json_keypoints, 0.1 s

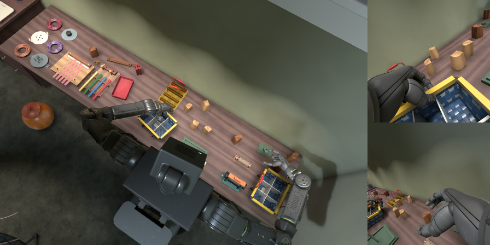R 470 -330 262, -21 79 -57, 96 26 0, 46, tips 13 10 105, 20 69 106, 5 69 106, -8 34 55, -18 33 50. L 442 243 90, -4 -29 -96, -98 22 -2, 10, tips 12 -29 104, 17 -52 105, 4 -51 105, -9 -36 47, -18 -35 43. Base. Camera -28 -17 1370, 35 12 -93, 54 -84 10
{"right": {"points": [495.7, -424.9, 330.8, 438.3, -338.5, 262.0, 502.0, -321.2, 262.2], "thumb": [12.6, 10.0, 104.6], "index": [19.7, 68.5, 105.6], "middle": [5.0, 68.6, 105.5], "ring": [-8.5, 34.1, 55.3], "little": [-18.4, 33.1, 49.9]}, "left": {"points": [447.2, 278.2, 204.4, 427.2, 246.6, 89.4, 456.3, 240.1, 90.1], "thumb": [12.0, -29.2, 104.4], "index": [16.6, -52.0, 105.4], "middle": [3.5, -51.2, 105.3], "ring": [-8.9, -36.2, 47.4], "little": [-18.3, -34.9, 43.0]}, "base": [0.0, 0.0, 0.000]}

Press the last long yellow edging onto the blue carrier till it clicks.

{"right": {"points": [495.6, -424.9, 330.7, 437.9, -338.6, 261.9, 502.1, -321.2, 262.2], "thumb": [12.6, 9.4, 104.5], "index": [19.7, 68.7, 105.6], "ring": [-8.5, 34.2, 54.7], "little": [-17.9, 33.2, 49.1]}, "left": {"points": [447.3, 280.0, 216.6, 423.4, 248.2, 101.8, 460.5, 240.2, 102.6], "thumb": [13.0, -22.2, 104.4], "index": [16.6, -57.1, 105.4], "middle": [3.5, -57.2, 105.3], "ring": [-8.9, -35.2, 48.4], "little": [-17.8, -34.1, 43.6]}, "base": [0.0, 0.0, -0.001]}
